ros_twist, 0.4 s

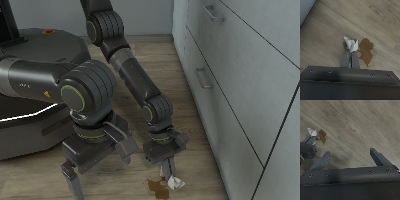R 577 -86 200, 0 0 -100, 0 -100 0, 110. L 596 117 16, 35 -11 -93, -30 -96 0, 4. Camera 854 -260 607, -54 61 -58, 75 66 0

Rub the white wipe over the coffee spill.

right_twist: {linear: {x: 0.000, y: -0.005, z: 0.000}, angular: {x: 0.00, y: 0.00, z: 0.00}}
right_gripper: {position: 0.110}
left_twist: {linear: {x: -0.037, y: -0.141, z: 0.001}, angular: {x: -0.01, y: -0.02, z: -0.01}}
left_gripper: {position: 0.005}
